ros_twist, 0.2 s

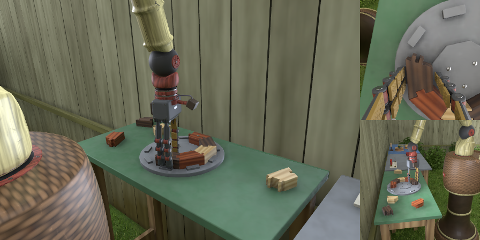R 501 84 44, -1 0 -100, 94 34 -1, 58. Base. Camera -9 -478 416, 67 67 -33, 70 -72 -5

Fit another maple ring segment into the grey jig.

twist: {linear: {x: 0.001, y: 0.004, z: 0.066}, angular: {x: 0.00, y: 0.00, z: 0.00}}
gripper: {position: 0.068}
cmd_vel: {linear: {x: 0.000, y: 0.000}, angular: {z: 0.00}}
